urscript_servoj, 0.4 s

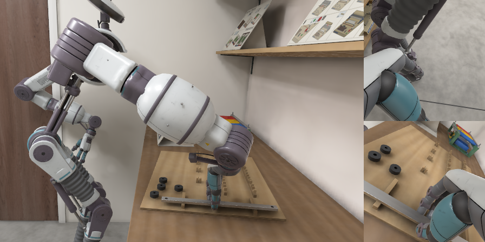R joints 97 108 -103 83 143 -68 -110, 322 -774 855, 2 3 -100, 47 88 3, 14, tips 21 41 153, 33 76 154, 9 76 153. L joints -34 35 8 128 50 -87 -62, -4 355 619, -53 33 -78, -1 92 40, 119, tips 21 14 152, 30 -130 154, 6 -130 154. Torso joints 455. Base. Camera -115 -1417 1280, 42 88 -23, 91 -42 6
servoj([1.7004, 1.8815, -1.8009, 1.4481, 2.4976, -1.1800, -1.9175]) # right
rq_move(224) # right
set_thumb([0.021, 0.041, 0.153]) # right
set_index([0.033, 0.076, 0.154]) # right
set_middle([0.009, 0.076, 0.153]) # right
servoj([-0.6007, 0.6152, 0.1375, 2.2333, 0.8644, -1.5155, -1.0747]) # left
rq_move(0) # left
set_thumb([0.021, 0.014, 0.152]) # left
set_index([0.030, -0.130, 0.154]) # left
set_middle([0.006, -0.130, 0.154]) # left
set_torso([0.455])
set_base([0.000, 0.000, 0.0000])

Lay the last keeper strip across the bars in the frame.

servoj([1.7009, 1.9006, -1.7161, 1.5146, 2.4376, -1.2303, -1.8551]) # right
rq_move(255) # right
set_thumb([0.024, 0.068, 0.142]) # right
set_index([0.031, 0.061, 0.149]) # right
set_middle([0.008, 0.064, 0.148]) # right
servoj([-0.6001, 0.6157, 0.1383, 2.2339, 0.8655, -1.5163, -1.0746]) # left
set_base([0.000, 0.000, 0.0002])
